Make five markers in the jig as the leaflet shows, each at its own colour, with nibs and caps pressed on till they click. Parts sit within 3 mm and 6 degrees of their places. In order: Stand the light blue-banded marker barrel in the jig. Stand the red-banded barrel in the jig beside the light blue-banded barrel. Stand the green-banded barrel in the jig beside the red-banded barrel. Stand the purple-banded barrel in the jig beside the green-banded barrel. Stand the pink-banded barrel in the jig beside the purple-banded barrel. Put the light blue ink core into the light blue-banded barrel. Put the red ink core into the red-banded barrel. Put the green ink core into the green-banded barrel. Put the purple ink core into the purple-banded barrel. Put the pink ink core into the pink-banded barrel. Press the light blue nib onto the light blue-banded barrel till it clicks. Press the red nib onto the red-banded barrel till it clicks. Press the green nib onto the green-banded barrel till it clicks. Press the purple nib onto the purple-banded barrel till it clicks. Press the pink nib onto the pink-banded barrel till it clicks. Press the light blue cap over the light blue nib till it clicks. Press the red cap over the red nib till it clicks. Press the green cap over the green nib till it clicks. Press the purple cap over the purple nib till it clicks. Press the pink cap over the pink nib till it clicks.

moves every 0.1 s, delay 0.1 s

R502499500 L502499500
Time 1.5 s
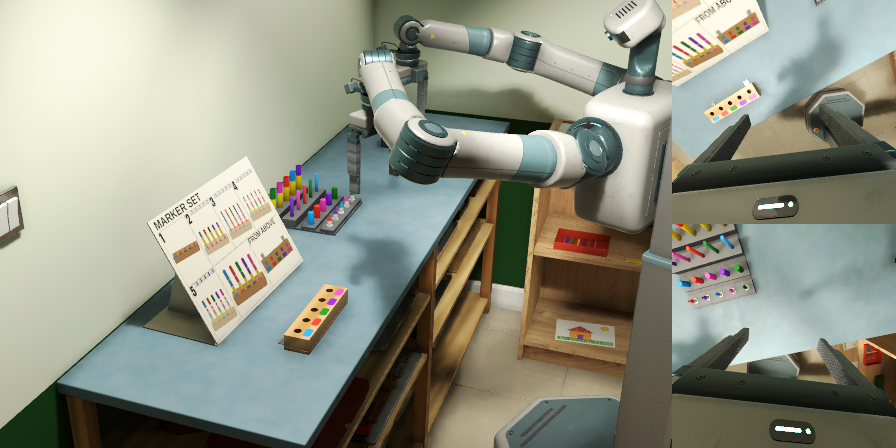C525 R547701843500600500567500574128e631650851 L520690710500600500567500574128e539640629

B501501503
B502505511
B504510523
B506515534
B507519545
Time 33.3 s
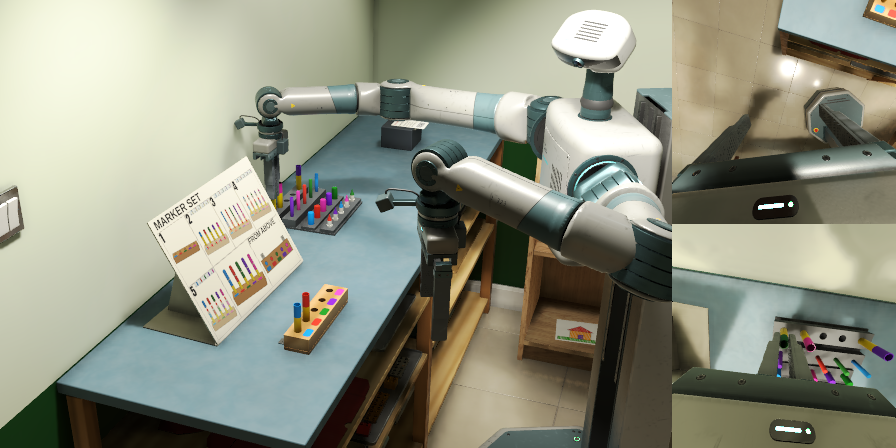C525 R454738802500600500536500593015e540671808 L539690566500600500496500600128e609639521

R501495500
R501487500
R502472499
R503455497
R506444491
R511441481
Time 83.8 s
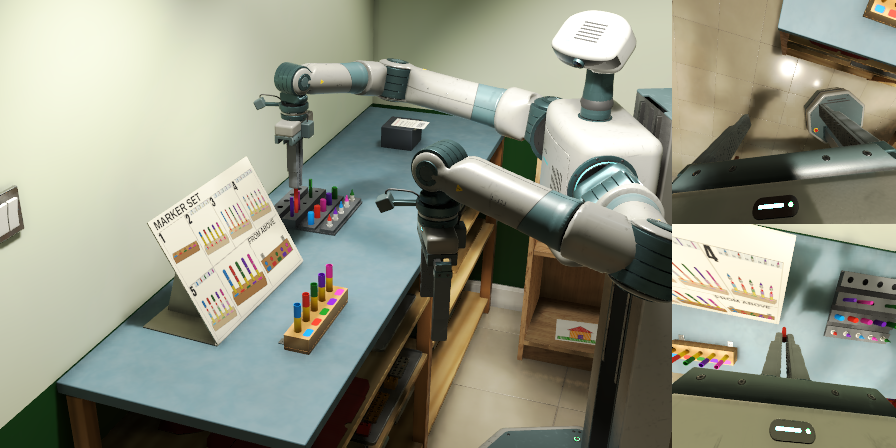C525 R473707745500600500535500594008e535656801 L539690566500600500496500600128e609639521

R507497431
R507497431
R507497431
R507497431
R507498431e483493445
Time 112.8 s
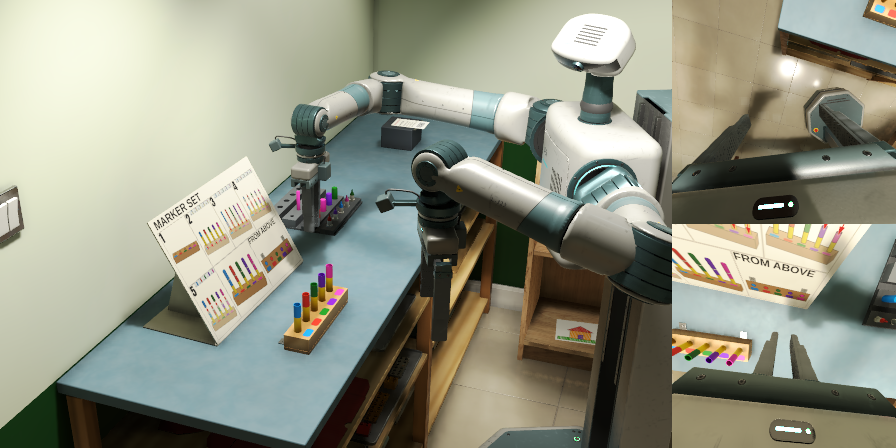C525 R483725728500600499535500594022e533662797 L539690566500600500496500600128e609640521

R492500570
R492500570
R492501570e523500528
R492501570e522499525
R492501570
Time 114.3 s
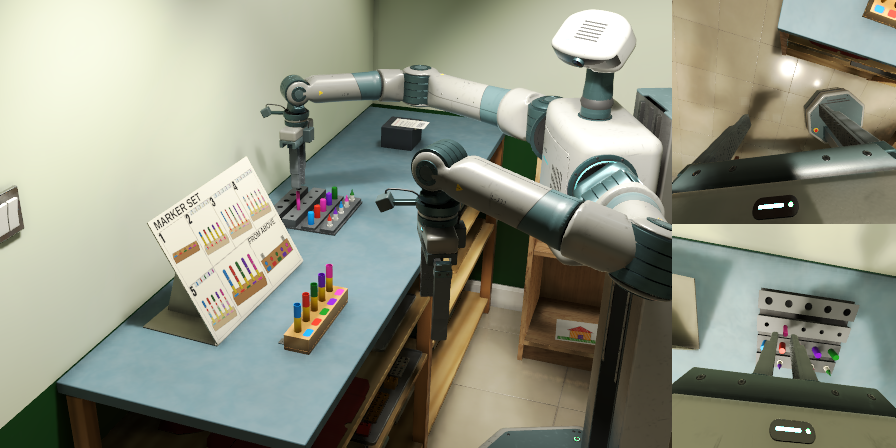C525 R472733808501600499535501594022e555666824 L539690566500600500496500600128e609639521

hold
hold
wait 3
R501499499
R501499498
hold
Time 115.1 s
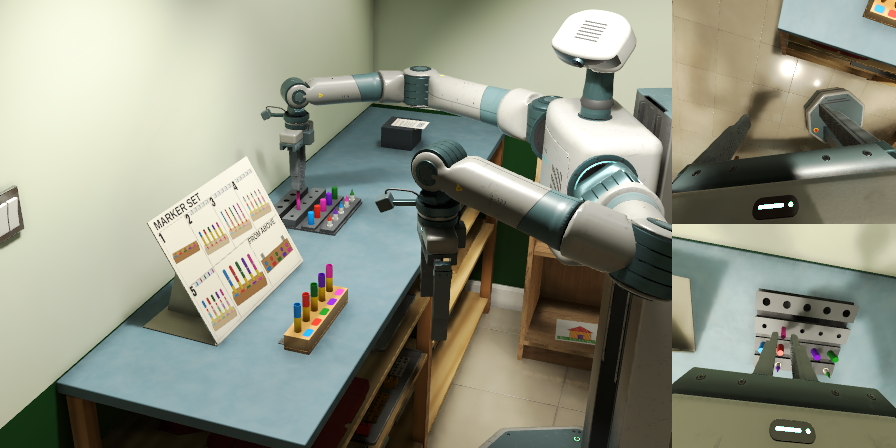C525 R472734808500600500535500594022e555667825 L539690566500600500496500600128e609639521

hold
hold
R500505500
R500510500
R500511500
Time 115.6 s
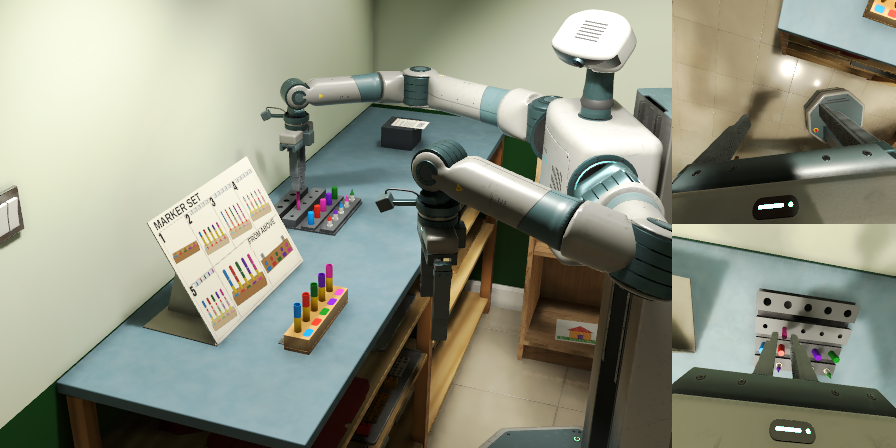C525 R471735808500600500535500594022e555667824 L539690566500600500496500600128e609639521

R501508500
R501504500
hold
hold
R501500500500500501478
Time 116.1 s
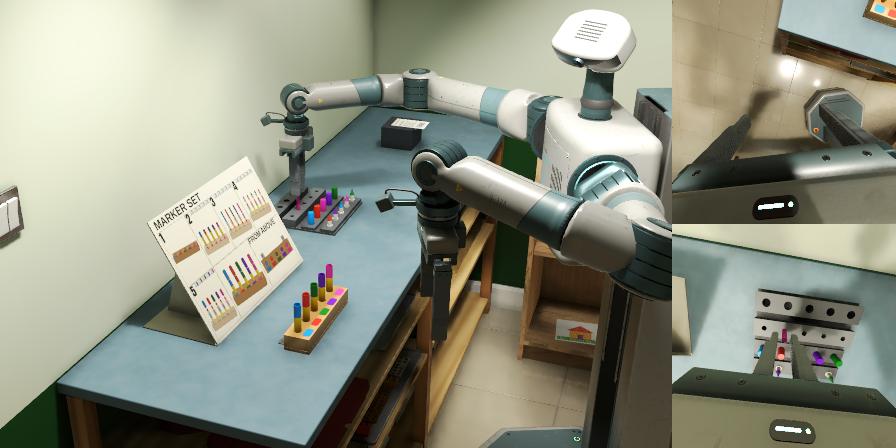C525 R471738808500600500535500594022e555669824 L539690566500600500496500600128e609639521

hold
hold
hold
R501498501
R501491501
R501481500
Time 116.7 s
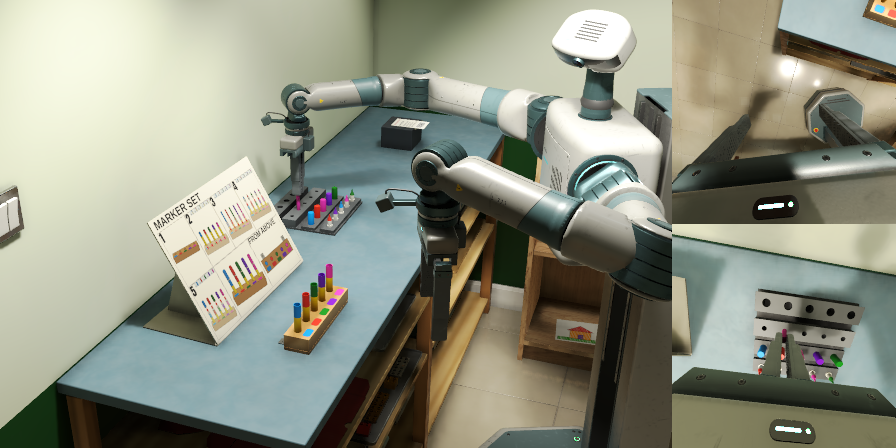C525 R471738808500600500535500594008e555669825 L539690566500600500496500600128e609639521

R501464498
R501450496
R500441488e493473493
R500441477
R499451461
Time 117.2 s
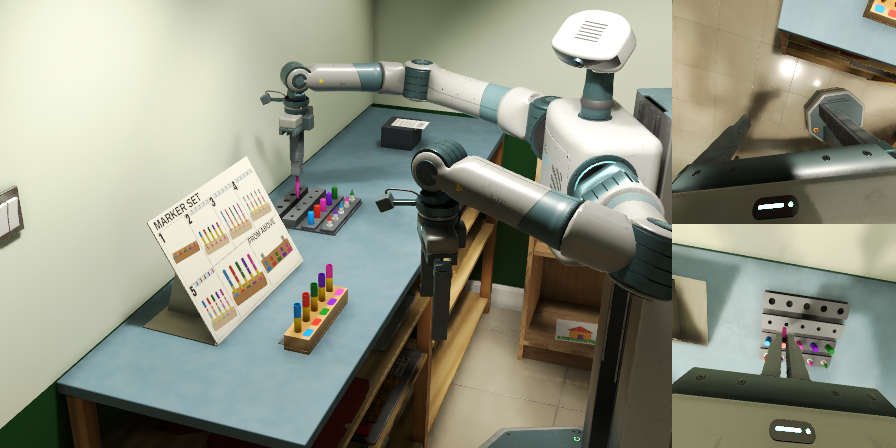C525 R471720806499600500535501594008e555662824 L539690566500600500496500600128e609639521

R498464448
R500479439500500499500
R503489434
R508495432
R511497432
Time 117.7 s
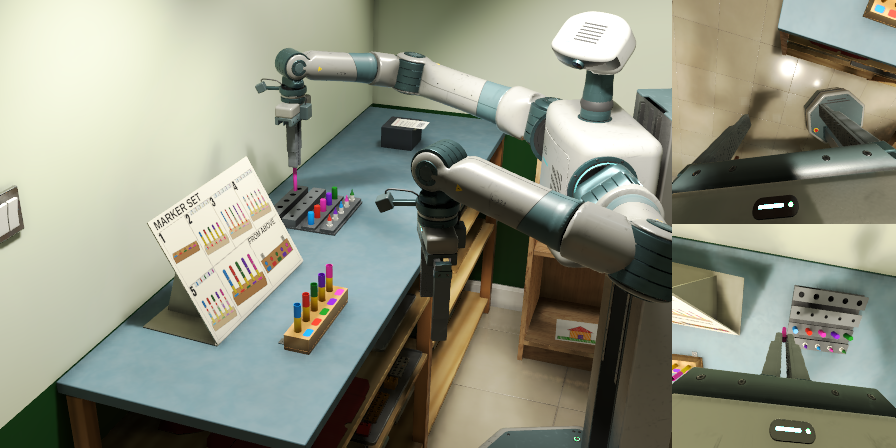C525 R471708782500600500535500594008e549656817 L539690566500600500496500600128e609640521

R514497433
R515497433e482495478
R517497433
R517496433
R517496433
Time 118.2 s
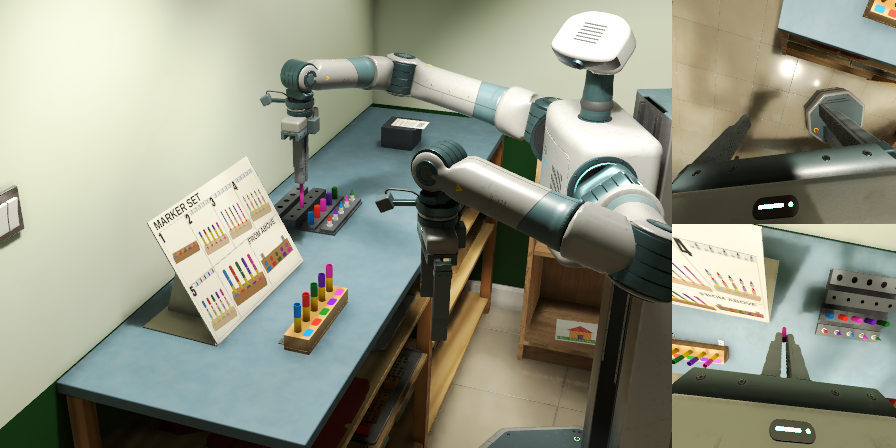C525 R477707752500600501535500594008e541654809 L539690566500600500496500600128e609640521

R518496434
R519497434
R519497435
R519497435e479494460
R519498435e480494458
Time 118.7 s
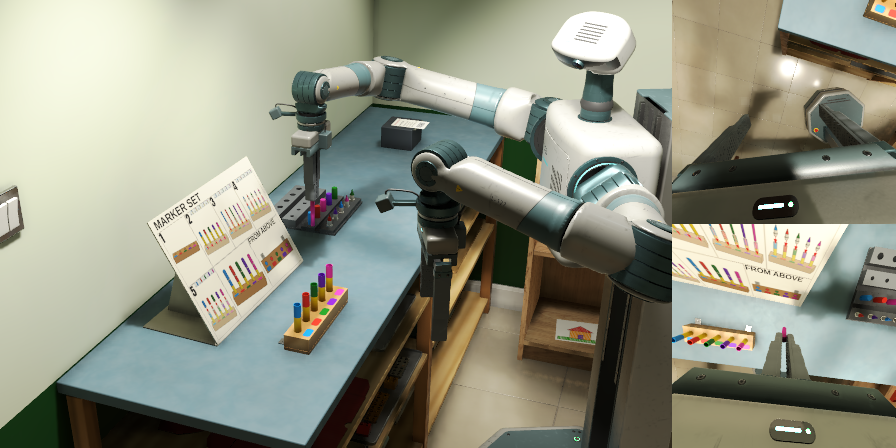C525 R485706723500600500535500594008e532652795 L539690566500600500496500600128e609640521

R519500435e480495454
R519502436e482499455
R517507442e484502457
R515511452
R510514469
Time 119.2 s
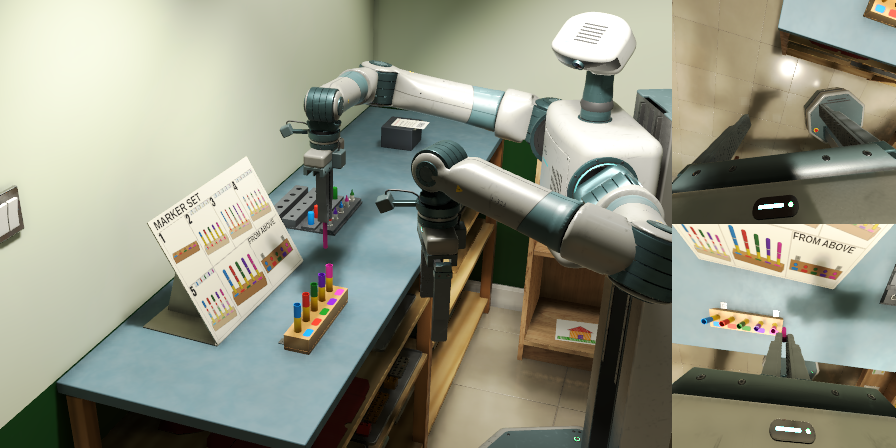C525 R492707696500600500535500594008e524650776 L539690566500600500496500600128e609640521

R506513484
R503509495
hold
R501501501
hold
